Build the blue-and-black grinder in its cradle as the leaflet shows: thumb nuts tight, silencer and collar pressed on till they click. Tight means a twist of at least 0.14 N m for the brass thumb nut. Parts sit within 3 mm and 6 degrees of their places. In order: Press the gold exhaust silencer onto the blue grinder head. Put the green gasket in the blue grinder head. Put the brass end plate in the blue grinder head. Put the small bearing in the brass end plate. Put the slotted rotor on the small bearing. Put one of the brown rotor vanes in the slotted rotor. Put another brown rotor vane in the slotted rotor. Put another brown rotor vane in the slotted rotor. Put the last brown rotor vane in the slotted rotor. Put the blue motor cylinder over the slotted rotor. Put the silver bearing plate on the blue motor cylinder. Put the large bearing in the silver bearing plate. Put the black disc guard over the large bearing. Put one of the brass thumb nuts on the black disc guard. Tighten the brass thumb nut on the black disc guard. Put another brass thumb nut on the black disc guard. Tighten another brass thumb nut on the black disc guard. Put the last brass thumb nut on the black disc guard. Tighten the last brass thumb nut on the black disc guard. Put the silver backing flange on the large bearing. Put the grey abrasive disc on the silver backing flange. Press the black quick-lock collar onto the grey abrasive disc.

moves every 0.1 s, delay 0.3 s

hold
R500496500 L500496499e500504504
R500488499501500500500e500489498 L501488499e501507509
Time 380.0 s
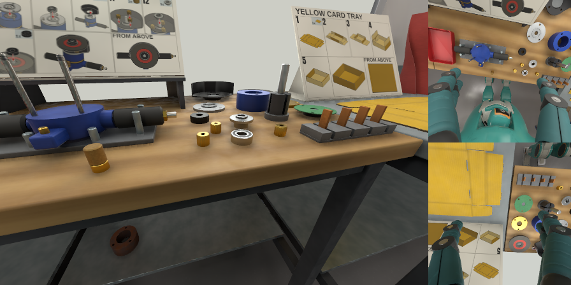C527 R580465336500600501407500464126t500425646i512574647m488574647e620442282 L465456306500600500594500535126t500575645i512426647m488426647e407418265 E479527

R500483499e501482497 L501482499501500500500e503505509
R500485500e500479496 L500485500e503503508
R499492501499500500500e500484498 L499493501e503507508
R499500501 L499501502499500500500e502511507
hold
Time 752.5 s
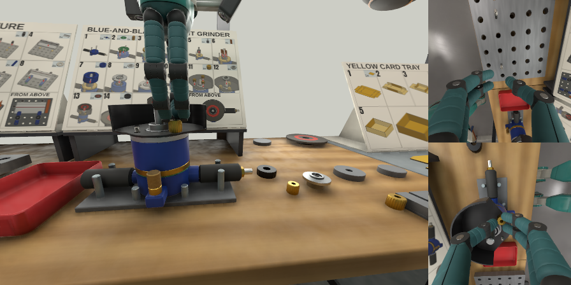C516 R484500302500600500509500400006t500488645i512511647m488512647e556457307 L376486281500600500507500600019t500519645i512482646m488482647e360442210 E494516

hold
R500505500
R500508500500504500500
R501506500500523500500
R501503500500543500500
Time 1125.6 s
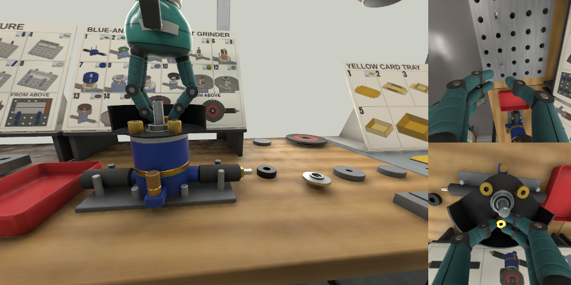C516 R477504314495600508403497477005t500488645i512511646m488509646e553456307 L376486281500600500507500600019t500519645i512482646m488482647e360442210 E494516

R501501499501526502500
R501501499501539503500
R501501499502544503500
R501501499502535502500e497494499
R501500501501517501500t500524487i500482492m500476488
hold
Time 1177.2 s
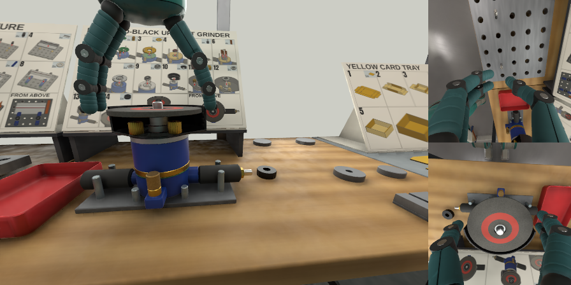C516 R477497301499600505402500482126t500427646i512572647m488572647e552444305 L376486281500600500507500600019t500519645i512482646m488482647e360442210 E494516

hold
hold
R505489505t500508500i500492500m500492500
R512480511500501500500t500512500i500488500m500488500
R524486521499502500500i500489500m500489500
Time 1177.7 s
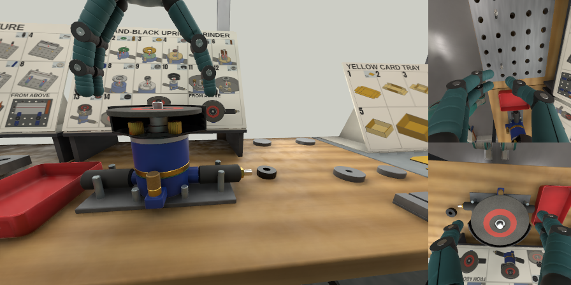C516 R477493301499600505402500482126t500427646i512572647m488572647e552443304 L376486281500600500507500600019t500519645i512482646m488482647e360442210 E494516

R533497529498502500500t500508499i500490499m500489499
R539502531498502500500t500506500i500489500m500489500
R541503528499502500500t500506500i500489500m500489500
R544504522499502500500t500506500i500488500m500488500e541504494
R547505515499502500500t500507500i500488500m500488500e543504490
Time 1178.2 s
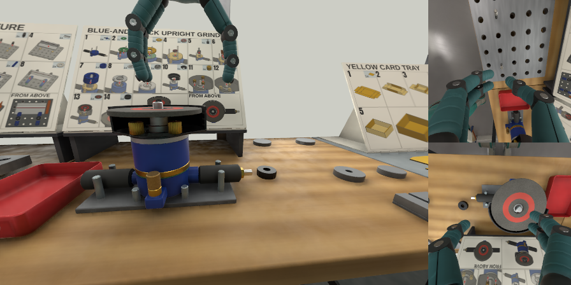C516 R489487311499600503401499484101t500440646i512558647m488557647e561442304 L376486281500600500507500600019t500519645i512482646m488482647e360442210 E494516

R546510508498503500500t500508500i500488500m500488500e543507488
R542516502t500508500i500488500m500488500
R532525499499501500500t500509500i500489500m500490500
R521532499499501500500t500509500i500495500m500495500
R512535499499501500500t500509500i500496500m500496500
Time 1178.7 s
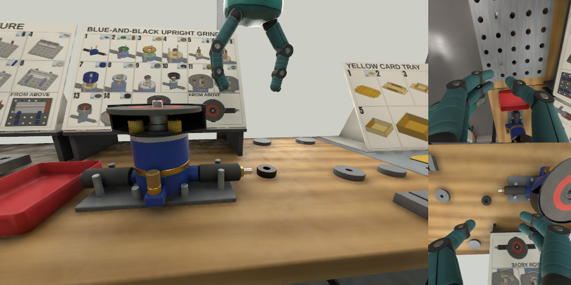C516 R514491319498600501401498489074t500450646i512541647m488540647e583445299 L376486281500600500507500600019t500519645i512482646m488482647e360442210 E494516

R507536499t500511500m500498500
R505535500t500502499i500496499m500496499
R503532500t500508498i500491498m500491498e505511499
R501528499500500501500t500502500i500499500m500499500
R500523499t500509499i500496500m500496500
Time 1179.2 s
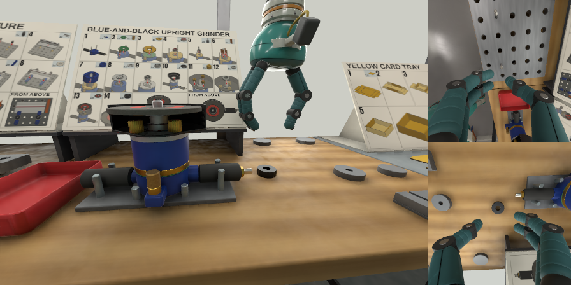C516 R523509319498600500401498490052t500463646i512532647m488532647e595454296 L376486281500600500507500600019t500519645i512482646m488482647e360442210 E494516

R500515500t500501501i500504501m500505501
R500506500
hold
Rm500502500
hold
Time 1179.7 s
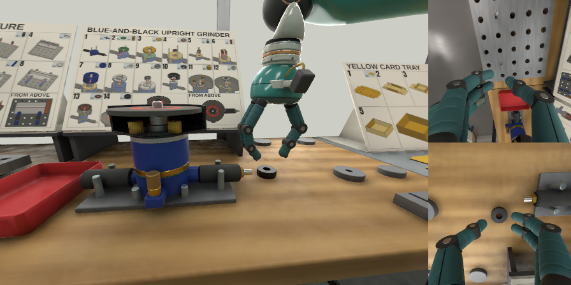C516 R524521319498600500401498490043t500469645i512529646m488529646e596460296 L376486281500600500507500600019t500519645i512482646m488482647e360442210 E494516

hold
R501510501
R501520501
R501521500
R500515500
R500508499
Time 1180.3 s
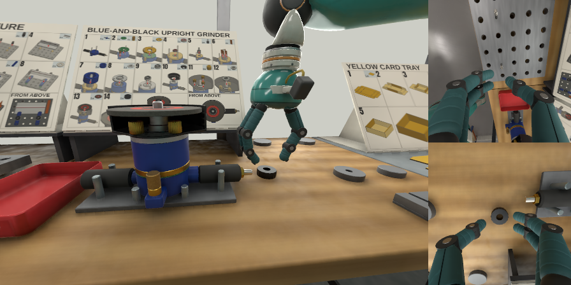C516 R524524319498600500401498490047t500467646i512531647m488532646e596461296 L376486281500600500507500600019t500519645i512482646m488482647e360442210 E494516

hold
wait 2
Rt500509500i500492500m500492500
Rt500512500i500488500m500488500
Rt500512500i500488500m500488500
Rt500504499i500497500m500497500
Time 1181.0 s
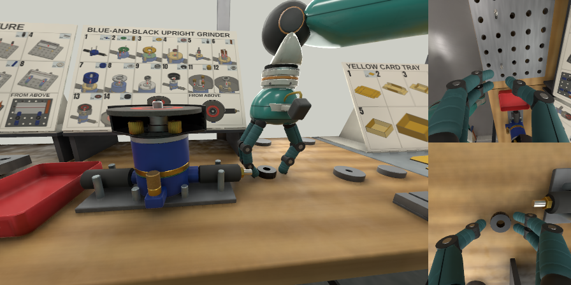C516 R524530319498600500401498490047t500467646i512531647m488532646e596464296 L376486281500600500507500600019t500519645i512482646m488482647e360442210 E494516

Rt500512495i500492497m500492497
Rt500522490i500485494m500485494
Rt500524489i500482493m500482493
Rt500524489i500481493m500481493
Rt500523490
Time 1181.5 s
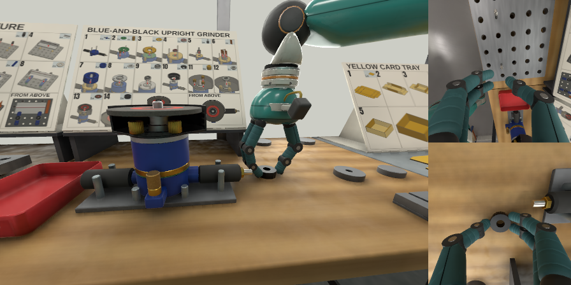C516 R524530319498600500401498490031t500476646i512523647m488524647e596464296 L376486281500600500507500600019t500519645i512482646m488482647e360442210 E494516

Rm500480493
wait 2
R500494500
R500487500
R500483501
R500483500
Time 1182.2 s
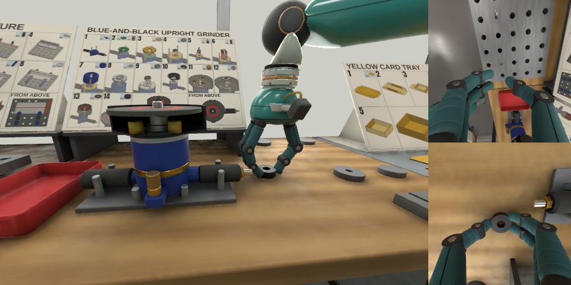C516 R524530319498600500401498490028t500478644i512522646m488524646e596464296 L376486281500600500507500600019t500519645i512482646m488482647e360442210 E494516

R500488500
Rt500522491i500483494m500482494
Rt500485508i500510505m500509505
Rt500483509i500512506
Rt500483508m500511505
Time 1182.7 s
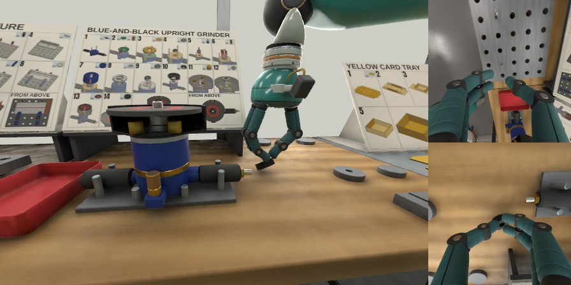C516 R524522319497600500401497490000t500496637i512508641m488509641e596461296 L376486281500600500507500600019t500519645i512482646m488482647e360442210 E494516

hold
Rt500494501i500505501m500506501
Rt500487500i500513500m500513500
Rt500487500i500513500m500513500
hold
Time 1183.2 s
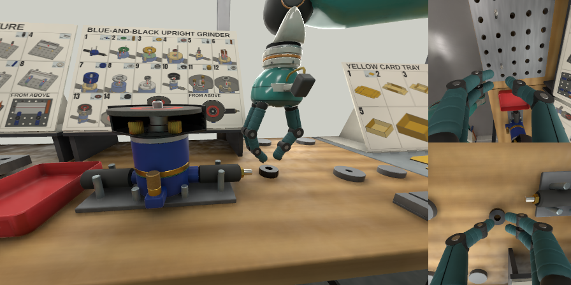C516 R524522319497600500401497490019t500482645i512517646m488517646e596461296 L376486281500600500507500600019t500519645i512482646m488482647e360442210 E494516

hold
hold
Ri500501500
hold
hold
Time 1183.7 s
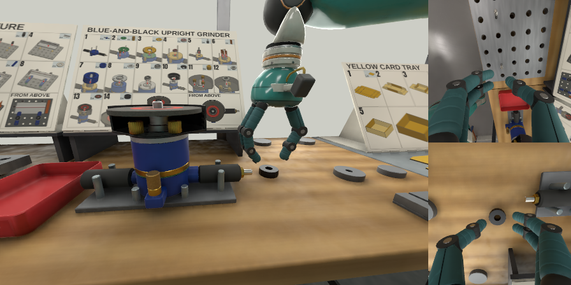C516 R524522319498600500401497490046t500468646i512531647m488531646e596461296 L376486281500600500507500600019t500519645i512482646m488482647e360442210 E494516

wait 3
R502508501
R504515502
R504516502
R502512501
R500509500
R499508500
hold
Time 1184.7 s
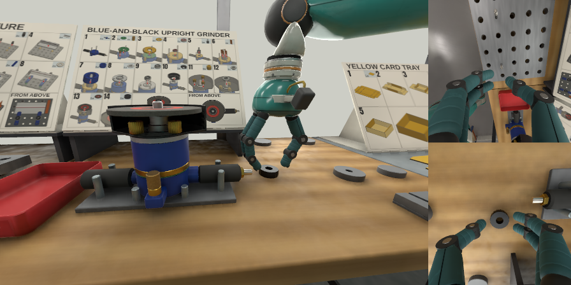C516 R525527320498600500401498490047t500468646i512531647m488531646e597463295 L376486281500600500507500600019t500519645i512482646m488482647e360442210 E494516

R500502500
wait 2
R500502500
hold
Rt500499500
hold
Rt500504500i500496500m500496500
R500501500t500511500i500488500m500488500
R500499500
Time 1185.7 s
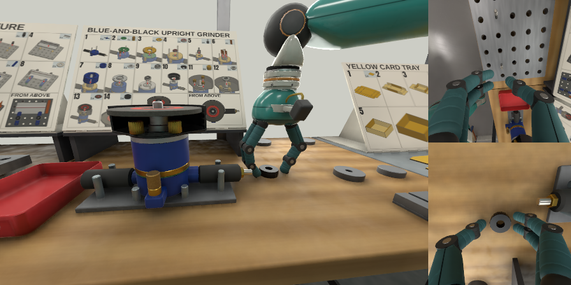C516 R526530320498600500401498490046t500468645i512531647m488531646e597465296 L376486281500600500507500600019t500519645i512482646m488482647e360442210 E494516

Rt500508500i500497500m500494500e500496500
Rt500504499i500497499m500497499
Rt500512496i500491497m500492497
Rt500519492i500484494m500485494
Rt500519492i500485495
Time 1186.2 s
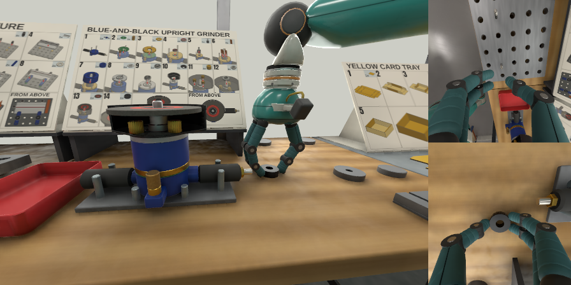C516 R526530320498600500401498490032t500475646i512524647m488523647e597464296 L376486281500600500507500600019t500519645i512482646m488482647e360442210 E494516

Rt500521492i500483495m500483495
hold
hold
R500494500
R500487500
R500483500
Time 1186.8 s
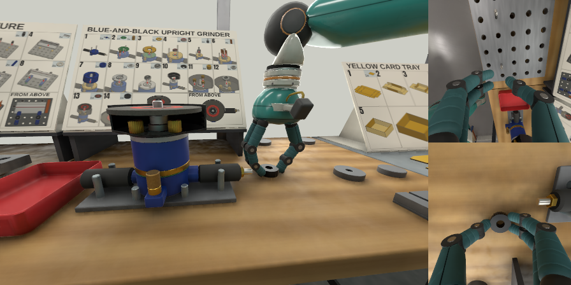C516 R526530320498600500401498490028t500477645i512522646m488522646e597464296 L376486281500600500507500600019t500519645i512482646m488482647e360442210 E494516

R500482500
R500488500
hold
R500500500
hold
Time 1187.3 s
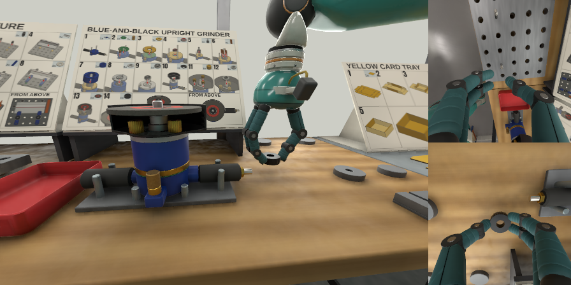C516 R526522320497600500401497490028t500477645i512522646m488522646e597461295 L376486281500600500507500600019t500519645i512482646m488482647e360442210 E494516

hold
R499484500
R498467500
R495455499
R489450497e489474502
R479451494500500499500
R470457491
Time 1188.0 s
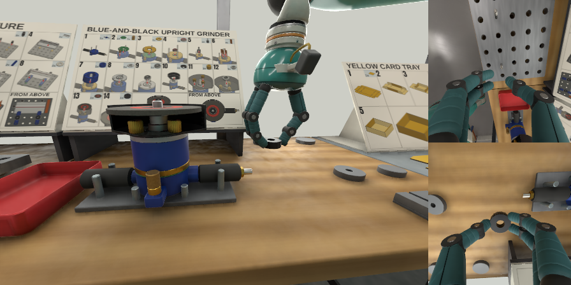C516 R525513320497600500401497490028t500477645i512522646m488522646e597457295 L376486281500600500507500600019t500519645i512482646m488482647e360442210 E494516

R461469488
R454478487
R450488485
R448496484e453492510
R448500484e451493507
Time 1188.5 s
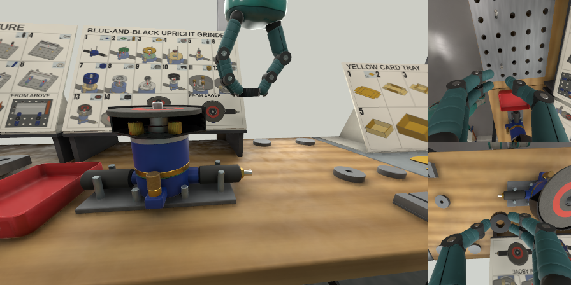C516 R509491315498600500401498490028t500477645i512522646m488522646e584446299 L376487281500600500507500600019t500519645i512482646m488482647e360442210 E494516

R450501485e453496504
R462506488
R476510493
R489509497
R496504498
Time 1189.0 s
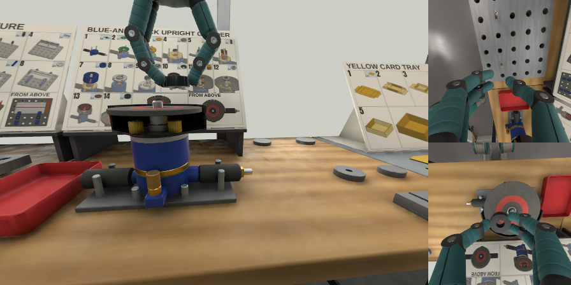C516 R481489307498600500401498490028t500477645i512522647m488522646e558442304 L376486281500600500507500600019t500519645i512482646m488482647e361442210 E494516

R499501499
hold
hold
hold
hold
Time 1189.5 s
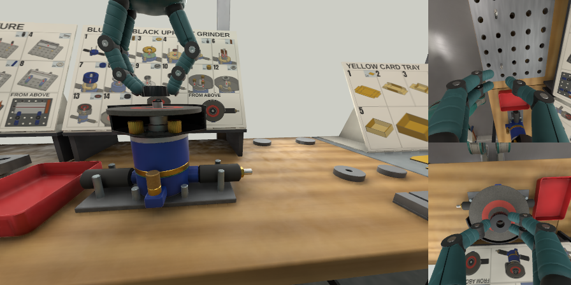C516 R477492306498600500401498490028t500477645i512522647m488522646e552444305 L376486281500600500507500600019t500519645i512482646m488482647e360442210 E494516

hold
R501503501
R501507501
R501507501
R500504500
R500503500
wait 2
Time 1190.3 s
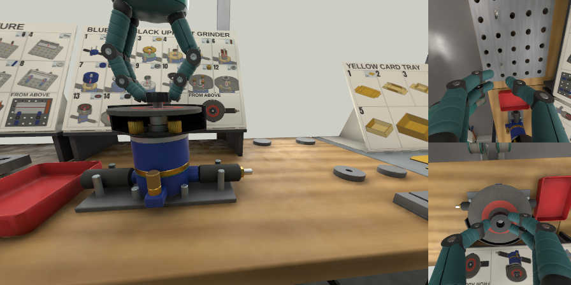C516 R477494306498600500401498490028t500477645i512522646m488522646e552445305 L376486281500600500507500600019t500519645i512482646m488482647e360442210 E494516

hold
hold
hold
R500501500
R500504500t500524490i500480492m500479492
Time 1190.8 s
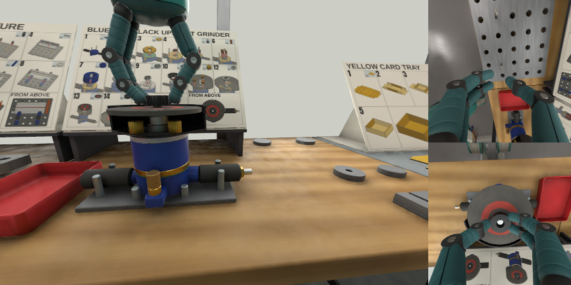C516 R477495306498600500401498490028t500477645i512522647m488522646e552446305 L376486281500600500507500600019t500519645i512482646m488482647e360442210 E494516

R500505500t500525490i500479492m500478492
R500506500
R501505501500500500500t500526489
R501505501
hold
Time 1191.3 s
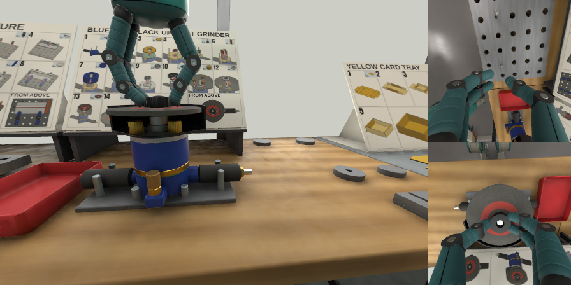C516 R477496306497600500401497490028t500477645i512521646m488522646e552446305 L376486281500600500507500600019t500519645i512482646m488482647e360442210 E494516

hold
R500501501
R500498501
R500497501
hold
hold
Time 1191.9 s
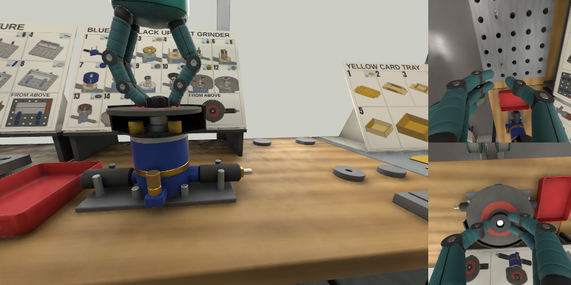C516 R477496306497600500401497490028t500477645i512521646m488522646e552446305 L376486281500600500507500600019t500519645i512482646m488482647e360442210 E494516

R500500500t500520493i500484495m500484495
Rt500507498i500494498m500494498
R501501500t500499500i500501500m500501500
Rt500498500i500502500m500502500
R500501501t500497500i500503500m500503500
Rt500496500i500504500m500504500
Rt500495500i500506500m500505500
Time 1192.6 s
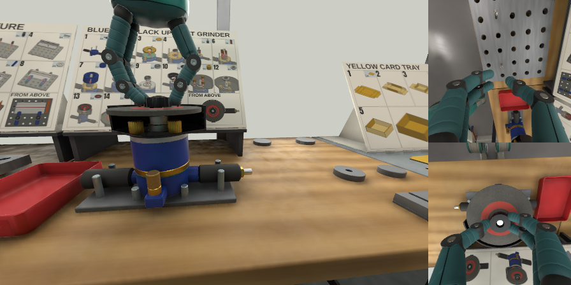C516 R477496306497600500401497490030t500476645i512522646m488523646e552446305 L376486281500600500507500600019t500519645i512482646m488482647e360442210 E494516

Rt500497500
Ri500503500
R500497499t500496500i500504500m500504500
R501485499t500488500i500512500m500512500
R503470498t500480500i500520500m500520500
